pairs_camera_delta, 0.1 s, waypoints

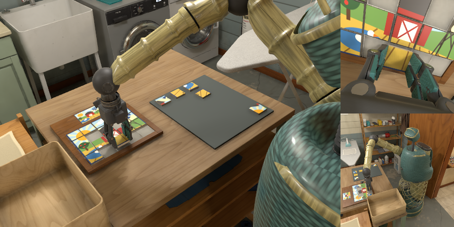R -179 84 1165, 9 80 60, 79 -42 45, 50. Base. Camera 794, -8 -80 -59

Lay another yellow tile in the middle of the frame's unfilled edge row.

position x=+0 y=+7 z=+6 rotation rx=-0.1 ry=+0.0 rz=+0.0 grip=-3 | base forward=+0 left=+0 turn_left=+0.0
